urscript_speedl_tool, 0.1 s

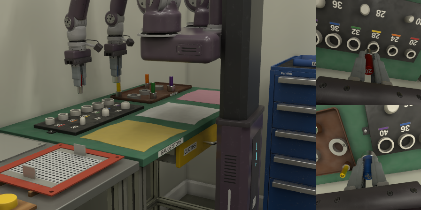R -177 286 1773, -1 100 1, -51 0 -86, 18. L -292 289 1563, 2 100 0, -51 1 -86, 17. Base. Camera 1262, 0 23 97, 100 1 0

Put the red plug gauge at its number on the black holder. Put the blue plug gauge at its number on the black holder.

speedl(in_tool([-0.009, 0.148, 0.012, 0.00, 0.00, 0.00]), a=5) # right
rq_move(255) # right
speedl(in_tool([-0.010, 0.178, 0.007, 0.01, -0.05, 0.00]), a=5) # left
rq_move(255) # left
set_base([0.000, 0.000, 0.00])
